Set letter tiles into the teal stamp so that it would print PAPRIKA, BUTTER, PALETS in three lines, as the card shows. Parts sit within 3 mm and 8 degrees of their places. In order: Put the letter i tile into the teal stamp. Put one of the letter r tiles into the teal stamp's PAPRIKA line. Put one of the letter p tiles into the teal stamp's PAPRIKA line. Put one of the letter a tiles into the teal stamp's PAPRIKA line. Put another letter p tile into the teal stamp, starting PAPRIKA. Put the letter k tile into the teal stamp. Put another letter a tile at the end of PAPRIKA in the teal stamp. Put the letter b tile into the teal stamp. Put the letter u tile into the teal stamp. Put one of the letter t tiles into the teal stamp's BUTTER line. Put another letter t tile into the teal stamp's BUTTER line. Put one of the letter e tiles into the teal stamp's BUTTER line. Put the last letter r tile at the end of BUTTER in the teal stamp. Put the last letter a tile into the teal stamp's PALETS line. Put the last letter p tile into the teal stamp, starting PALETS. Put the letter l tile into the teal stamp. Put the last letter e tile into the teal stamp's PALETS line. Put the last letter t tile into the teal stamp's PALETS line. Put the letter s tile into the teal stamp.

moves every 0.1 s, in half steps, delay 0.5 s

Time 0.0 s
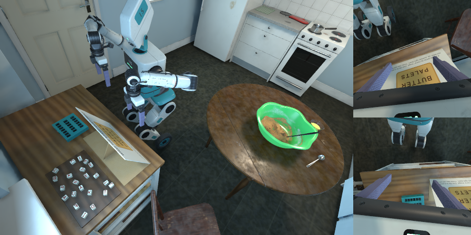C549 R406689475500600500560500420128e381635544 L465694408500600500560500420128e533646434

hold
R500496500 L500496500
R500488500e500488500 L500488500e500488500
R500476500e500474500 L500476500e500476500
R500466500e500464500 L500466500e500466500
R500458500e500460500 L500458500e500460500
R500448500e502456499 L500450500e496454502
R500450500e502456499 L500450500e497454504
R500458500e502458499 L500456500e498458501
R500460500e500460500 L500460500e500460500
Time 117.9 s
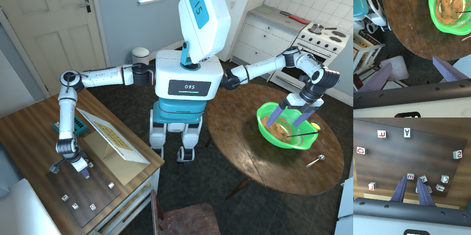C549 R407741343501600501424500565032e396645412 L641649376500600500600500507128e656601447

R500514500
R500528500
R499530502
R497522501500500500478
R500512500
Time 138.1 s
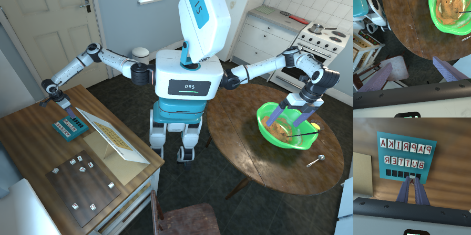C549 R358738435508599510422500562016e404643476 L641649376500600500600500508128e656601446

R500516500
R500512500
R500508500
hold
hold
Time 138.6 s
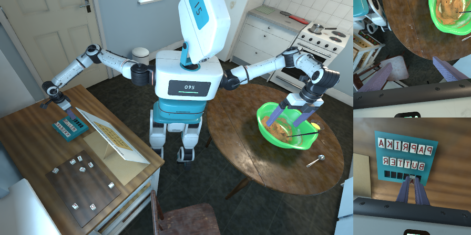C549 R358742435508599510422500562016e403645475 L641648376500600500600500507128e656601446

R500502500500502500516
hold
hold
hold
hold
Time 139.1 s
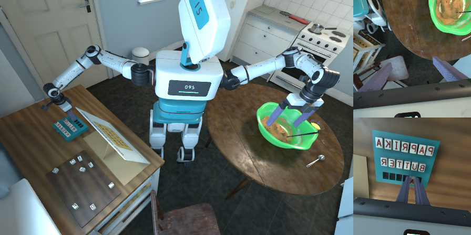C549 R358744435508599510421500562016e403646474 L641649376500600500600500508128e656601446

hold
R500490500
R499476502
R504468490500498500500
R511472471500494500500e498494496
R517480445499490502500e491500485
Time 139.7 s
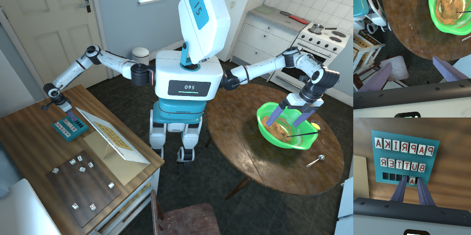C549 R358744435508599510422500563032e403646474 L641649376500600500600500507128e656601446

R526486412496486502500e482500468
R534490394496482502500e476500455
R538494389496482502500e476500448
R540498393497482501500e476506440
R543500395496482500500e478504440
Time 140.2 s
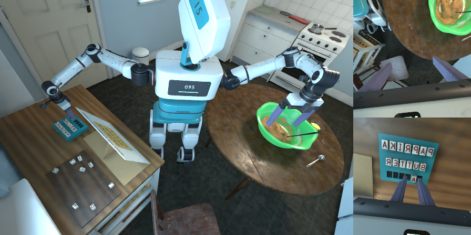C549 R359739433508599510421500561032e403643475 L641648376500600500600500507128e656601446

R547502397494482501500e481502439
R549500397494482501500e484504434
R554500397494480501500e486504431
R556500401494480501500
R560504403494482501500
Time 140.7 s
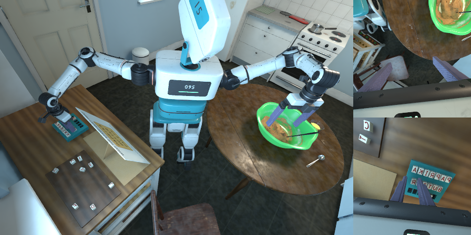C549 R367736405504600508412500547032e397644462 L641648376500600500600500507128e656601446

R561506404494482501500
R560512410496482500500
R556514420497484501500
R546514437497488501500
R531514458496492500500
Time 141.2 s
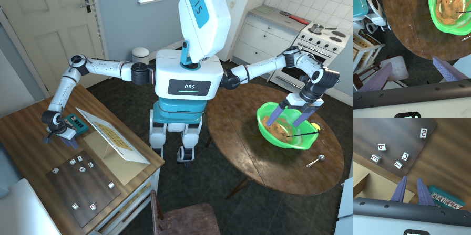C549 R381736376502600505405500531032e393644443 L641649376500600500600500507128e656601446

R516510477
hold
hold
hold
R500500500
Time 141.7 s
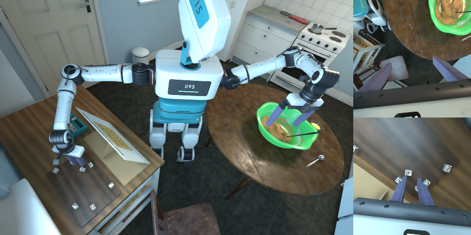C549 R397740353500600502401500516032e393643421 L641649375500600500600500507128e656601446

R500508500
R500522500
R500528500
R501524498
R502518501500502500478
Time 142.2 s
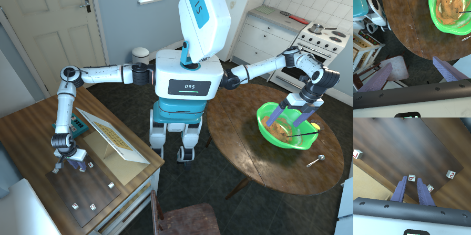C549 R399741350500600501401500514032e394643418 L641649376500600500600500507128e656601446

R500510500
R500504500
hold
hold
hold
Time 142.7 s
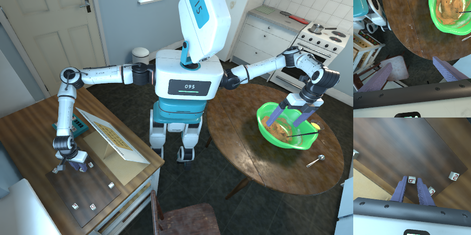C549 R399746350500600501401500514032e394644416 L641649376500600500600500507128e656601446

hold
R500476500
R498454503
R487452518500512500500
R474462535500526500500
R452472562500548500500
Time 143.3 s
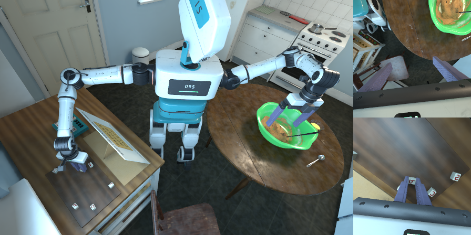C549 R399747350500600501401500515022e394644416 L641649376500600500600500507128e656601446

R437482588502566501500e495506596
R430490598501572498500e499510600
R432496599501572498500e507510596
R435500601502572501500e513508590
R439502603502572501500
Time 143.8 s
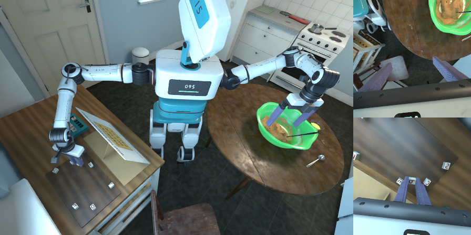C549 R395737356500600500404500529022e393643424 L641649376500600500600500508128e656601446

R441500604500572500500
R442500605500572500500
R446500607502572501500e529504572
R451502611502572501500e530506565
R455504611500572500500e530500558
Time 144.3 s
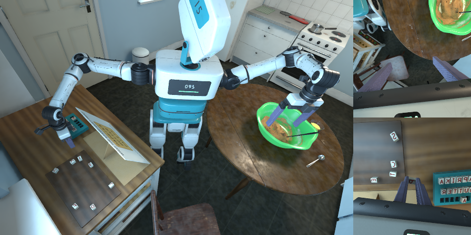C549 R377735384501600500445501584022e394645451 L641648376500600500600500507128e656601446

R456506609500570500500e530498551
R461508602502564501500e528502543
R468510591503556499500e524506534
R479510565501542498500
R488508539500526500500
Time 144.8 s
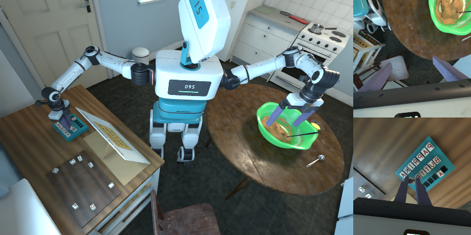C549 R362735414501600499512501599022e401645472 L641648376500600500600500508128e656601446

R494504517
R497502505502502501500
hold
hold
R500510500
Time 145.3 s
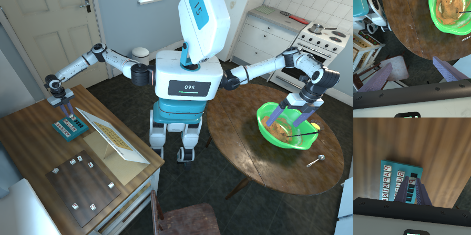C549 R354738437501600499560500580022e408646482 L641648376500600500600500507128e656601446

R500522500
R498524499
R500520500
R500516500
R500516500
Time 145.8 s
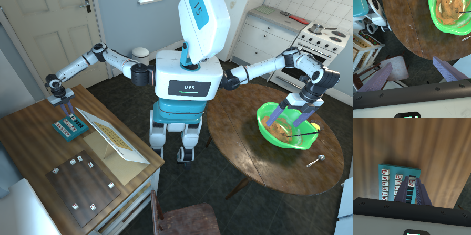C549 R353738439500600500562500578022e409646483 L641649376500600500600500507128e656601446

hold
hold
hold
R500500500
hold
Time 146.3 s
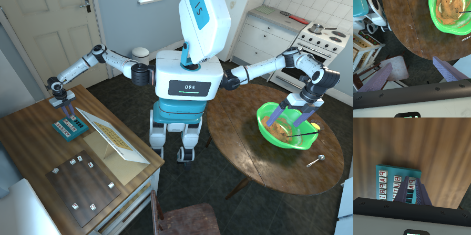C549 R353743439500600499562500578022e408648482 L641649376500600500600500508128e656601446

hold
hold
R500500500500500500510
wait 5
R500494500
R500480500
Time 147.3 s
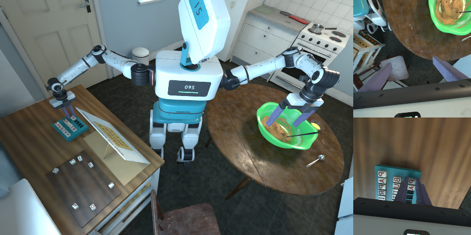C549 R353744439500600499562500578025e408648482 L641649376500600500600500508128e656601446

R504472490
R508472472
R515478441
R525484405e475500464
R534490380e467504447
R540494374e463500435
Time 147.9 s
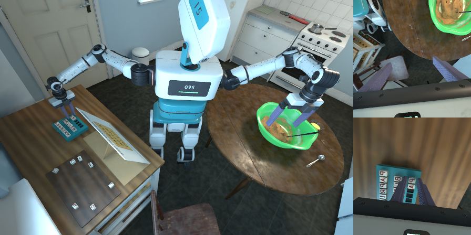C549 R353741439500600499562500578032e408647482 L641648376500600500600500507128e656601446

R544498379e466502432
R546500383e470504430
R550500385e471500421
R556500389e477502423
R563498393
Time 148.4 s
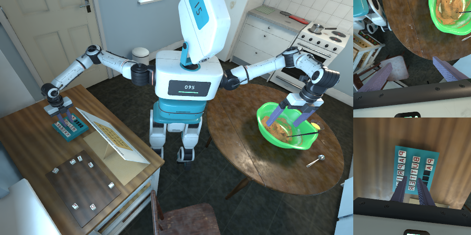C549 R359736415500600499562500578032e403645474 L641648376500600500600500507128e656601446

R569498399
R575500405
R581500411
R586500417
R593500421
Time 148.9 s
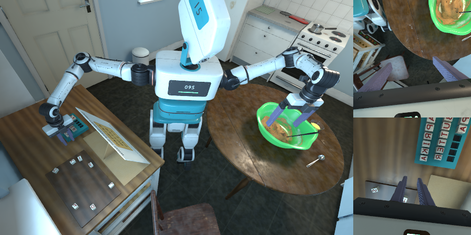C549 R373736383500600500562500578032e394646454 L641648375500600500600500507128e656601446

R600500425500502500500
R606500431
R610502436498500499500
R613506438
R612510444e537496410 Le500502500
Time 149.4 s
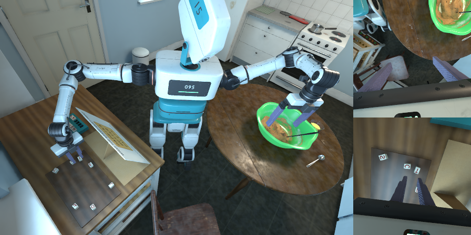C549 R395736358500600500562500578032e392644431 L641649376500600500600500507128e656601446

R603514451e541494415
R584514458
R559514473
R535510484
hold
